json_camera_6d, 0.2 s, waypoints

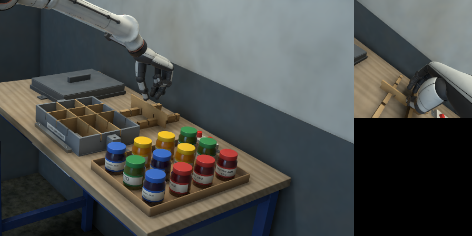R -93 -85 1757, -6 91 42, 75 -24 62, 17, tips 21 47 176, 34 85 178, 9 86 178, -14 57 94, -30 56 84. Base. Camera 690, 12 -92 -38
{"arm": {"position": [-0.093, -0.085, 1.757], "rotation": [-0.663, -0.346, 0.664, 0.747, -0.237, 0.622], "gripper": 0.017, "thumb": [0.021, 0.047, 0.176], "index": [0.034, 0.085, 0.178], "middle": [0.009, 0.086, 0.178], "ring": [-0.014, 0.057, 0.094], "little": [-0.030, 0.056, 0.084]}, "base": [0.000, 0.000, 0.000]}

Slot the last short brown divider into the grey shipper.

{"arm": {"position": [-0.092, -0.084, 1.758], "rotation": [-0.662, -0.353, 0.661, 0.747, -0.239, 0.621], "gripper": 0.017, "thumb": [0.021, 0.047, 0.176], "index": [0.034, 0.085, 0.178], "middle": [0.009, 0.086, 0.178], "ring": [-0.014, 0.057, 0.094], "little": [-0.030, 0.056, 0.084]}, "base": [0.000, 0.000, 0.000]}
